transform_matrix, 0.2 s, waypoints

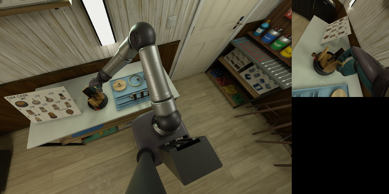R 497 359 239, 5 11 -99, 37 92 12, 7, tips 15 35 124, 24 56 125, 7 57 125, -10 42 56, -22 41 51. Base. Camera 1 133 918, 41 -15 -90, -35 -94 0
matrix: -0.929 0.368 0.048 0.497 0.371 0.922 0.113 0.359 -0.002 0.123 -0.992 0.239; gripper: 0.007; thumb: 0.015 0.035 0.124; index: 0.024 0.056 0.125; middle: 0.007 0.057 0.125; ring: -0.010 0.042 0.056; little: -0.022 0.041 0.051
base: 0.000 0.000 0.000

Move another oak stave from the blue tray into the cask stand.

matrix: -0.929 0.367 0.054 0.502 0.371 0.918 0.139 0.372 0.001 0.149 -0.989 0.203; gripper: 0.000; thumb: 0.016 0.045 0.122; index: 0.023 0.051 0.124; middle: 0.006 0.052 0.124; ring: -0.011 0.043 0.056; little: -0.021 0.041 0.052
